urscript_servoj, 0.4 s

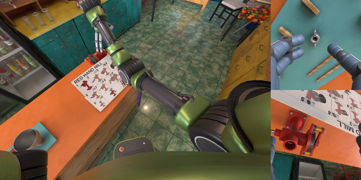R joints -25 65 62 -22 -99 -143, 722 50 349, -9 8 -99, -93 34 11, 126, tips 0 -75 146, 12 74 147, -12 74 147. L joints 98 39 61 13 -62 159, 11 897 63, 0 0 -100, 18 98 0, 37, tips 0 27 146, 12 -26 147, -12 -26 147. Torso joints 653. Base. Camera 98 -11 782, 49 -12 -86, -23 -97 0
servoj([-0.4315, 1.1272, 1.0752, -0.3755, -1.7253, -2.4875]) # right
rq_move(0) # right
set_thumb([0.000, -0.075, 0.146]) # right
set_index([0.012, 0.074, 0.147]) # right
set_middle([-0.012, 0.074, 0.147]) # right
servoj([1.7088, 0.6812, 1.0591, 0.2315, -1.0748, 2.7817]) # left
rq_move(181) # left
set_thumb([0.000, 0.027, 0.146]) # left
set_index([0.012, -0.026, 0.147]) # left
set_middle([-0.012, -0.026, 0.147]) # left
set_torso([0.653])
set_base([0.000, 0.000, 0.0000])

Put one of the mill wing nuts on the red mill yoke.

servoj([1.7075, 0.6833, 1.0276, 0.2272, -1.0452, 2.7852]) # left
rq_move(203) # left
set_thumb([0.000, 0.021, 0.146]) # left
set_index([0.012, -0.020, 0.147]) # left
set_middle([-0.012, -0.021, 0.147]) # left
set_base([0.000, 0.000, 0.0004])
